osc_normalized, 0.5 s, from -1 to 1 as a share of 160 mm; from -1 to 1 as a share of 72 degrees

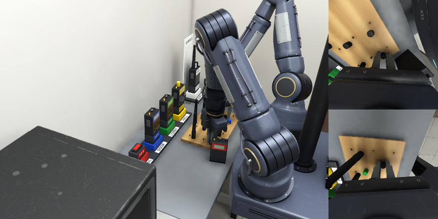R 296 -238 31, 0 1 -100, -99 -17 0, 14. L 290 -43 29, 1 1 -100, -77 64 0, 14. Base. Camera 17 915 763, 38 -77 -52, -89 -45 1

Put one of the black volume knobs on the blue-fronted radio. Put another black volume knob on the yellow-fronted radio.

[0.011, -0.002, 0.087, 0.000, 0.000, 0.000, 1.00, 0.004, 0.008, 0.091, 0.000, 0.000, 0.000, 1.00, 0.000, 0.000, 0.000]
